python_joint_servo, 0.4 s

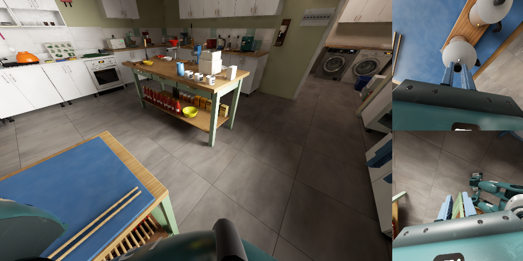R joints 0 134 10 121 -47 76 113, 331 -317 1092, -1 1 -100, -99 -11 1, 25. L joints 39 134 -68 81 -54 80 120, 106 700 1053, -1 -1 -100, 18 98 -1, 17. Torso joints 369. Base. Head 11 39. Camera 114 16 1309, 77 15 -62, 19 -98 0
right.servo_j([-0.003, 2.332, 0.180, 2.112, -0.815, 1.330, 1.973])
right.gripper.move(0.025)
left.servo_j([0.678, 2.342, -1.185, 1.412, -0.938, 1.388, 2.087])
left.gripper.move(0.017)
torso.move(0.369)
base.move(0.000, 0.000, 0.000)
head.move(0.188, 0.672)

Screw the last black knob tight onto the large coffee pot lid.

left.servo_j([0.685, 2.336, -1.201, 1.397, -0.940, 1.386, 2.067])
left.gripper.move(0.000)
